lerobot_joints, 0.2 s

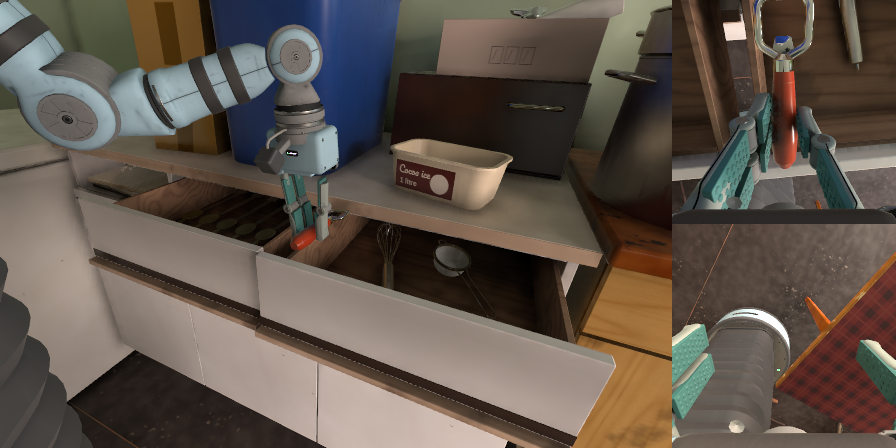R joints 34 0 81 0 -115 0, 454 -212 900, 0 0 -100, 0 -100 0, 120. L joints 25 16 84 13 -103 49, 444 313 865, 10 4 -99, 78 -62 6, 22. Torso joints 416. Camera 396 -144 1097, 16 88 -45, 99 -17 3
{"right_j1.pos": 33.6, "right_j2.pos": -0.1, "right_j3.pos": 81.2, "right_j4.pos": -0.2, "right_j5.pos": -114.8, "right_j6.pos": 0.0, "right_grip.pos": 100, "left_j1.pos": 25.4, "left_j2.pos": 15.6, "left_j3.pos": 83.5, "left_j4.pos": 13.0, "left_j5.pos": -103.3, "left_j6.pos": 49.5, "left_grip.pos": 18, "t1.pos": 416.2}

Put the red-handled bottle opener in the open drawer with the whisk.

{"right_j1.pos": 33.7, "right_j2.pos": -0.1, "right_j3.pos": 81.0, "right_j4.pos": -0.1, "right_j5.pos": -114.7, "right_j6.pos": 0.0, "right_grip.pos": 100, "left_j1.pos": 29.5, "left_j2.pos": 12.6, "left_j3.pos": 67.2, "left_j4.pos": 10.2, "left_j5.pos": -92.1, "left_j6.pos": 48.8, "left_grip.pos": 1, "t1.pos": 416.2}
